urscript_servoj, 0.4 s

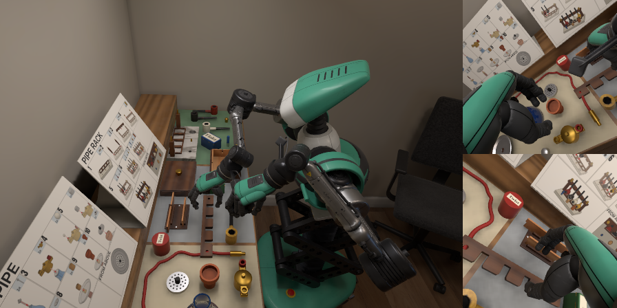R joints 123 -6 -93 87 70 -88 93, 484 187 107, 0 0 -100, 100 2 0, 55, tips 14 12 124, 23 82 125, 7 83 125, -10 40 66, -21 39 60. L joints 110 101 -46 128 102 -95 30, 373 361 263, 0 0 -100, -100 -1 0, 31, tips 15 -24 124, 23 -70 125, 6 -70 125, -10 -41 66, -21 -39 59. Torso joints 132. Base. Camera 452 928 867, -4 -81 -59, -100 2 5
servoj([2.1414, -0.1119, -1.6220, 1.5152, 1.2201, -1.5293, 1.6303]) # right
rq_move(108) # right
set_thumb([0.014, 0.012, 0.124]) # right
set_index([0.023, 0.082, 0.125]) # right
set_middle([0.007, 0.083, 0.125]) # right
set_ring([-0.010, 0.040, 0.066]) # right
set_little([-0.021, 0.039, 0.060]) # right
servoj([1.9146, 1.7709, -0.8042, 2.2386, 1.7737, -1.6571, 0.5253]) # left
rq_move(173) # left
set_thumb([0.015, -0.024, 0.124]) # left
set_index([0.023, -0.070, 0.125]) # left
set_middle([0.006, -0.070, 0.125]) # left
set_ring([-0.010, -0.041, 0.066]) # left
set_little([-0.021, -0.039, 0.059]) # left
set_torso([0.132])
set_base([0.000, 0.000, 0.0000])

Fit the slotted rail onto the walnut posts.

servoj([1.9922, -0.1097, -1.6015, 1.5339, 1.0714, -1.5706, 1.6411]) # right
set_thumb([0.015, 0.012, 0.124]) # right
set_ring([-0.010, 0.041, 0.065]) # right
set_index([0.023, -0.069, 0.125]) # left
set_little([-0.021, -0.039, 0.060]) # left
set_base([0.000, 0.000, -0.0001])
